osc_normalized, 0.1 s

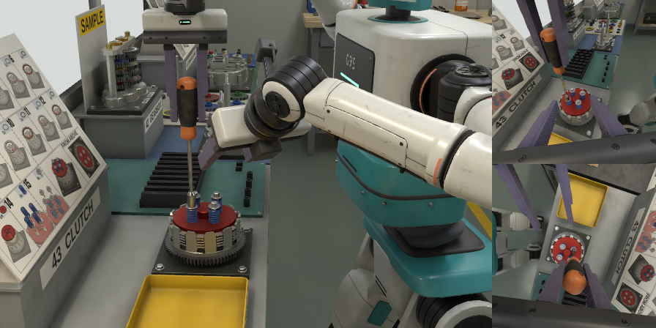R 438 40 270, 1 0 -100, 100 -6 1, 33. L 384 131 223, 22 -77 -60, -96 -28 0, 65. Base. Camera 484 970 549, -14 -92 -37, -99 15 0

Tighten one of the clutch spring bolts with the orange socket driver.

[-0.002, -0.003, 0.000, 0.002, -0.001, -0.020, 0.25, 0.000, 0.000, 0.000, 0.000, 0.000, 0.000, -0.01, 0.000, 0.000, 0.000]
